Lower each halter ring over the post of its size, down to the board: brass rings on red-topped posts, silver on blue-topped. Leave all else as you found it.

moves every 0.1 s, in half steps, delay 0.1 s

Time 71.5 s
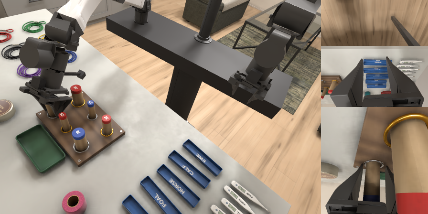C548 R432640351473581447588498452046 L577607357485597482579501438048

R509338520494506509500
R512328524
R523350557500500500500
R533388599516494489500
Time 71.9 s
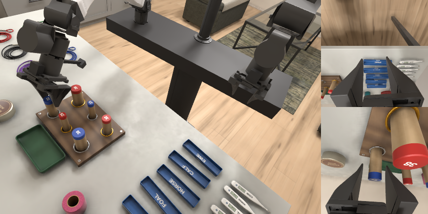C548 R432623354469579446587500451046 L577607357485597482579501438048

R539428636531494481500
R542458658539494475500
R543472670542494476500
R541470674543496475500
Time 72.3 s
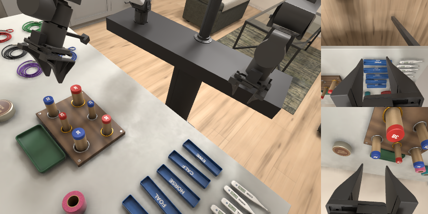C548 R437611367474584452588499452046 L577607357485597482579501438048

R542462668540496477500
R543454655536494478500
R540452645531494481500
R537458633527496483500
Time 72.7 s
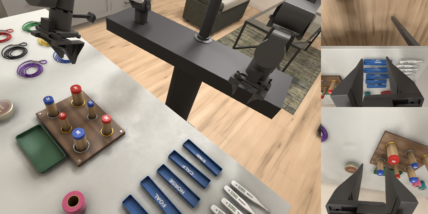C548 R441609388483593468588499452046 L577607357485597482579501438048

R527464608521498485500
R519472582515498490500
hold
hold
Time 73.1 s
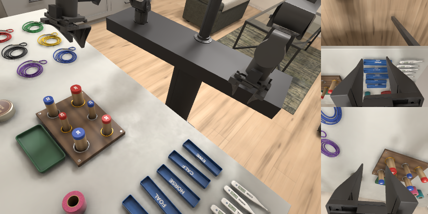C548 R444605401489597478588499452046 L577607357485597482579501438048

hold
hold
hold
hold
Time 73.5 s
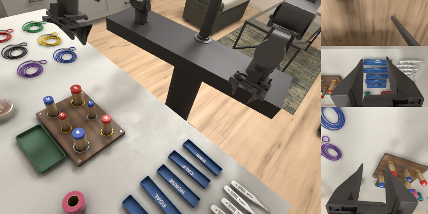C548 R444605403490597479588499452046 L577607357485597482579501438048

hold
hold
hold
hold
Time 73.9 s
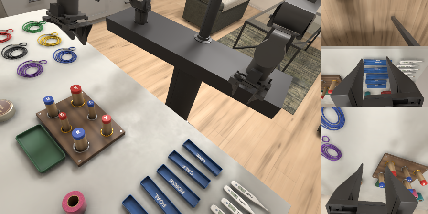C548 R444605403490597479588499452046 L577607357485597482579501438048

hold
hold
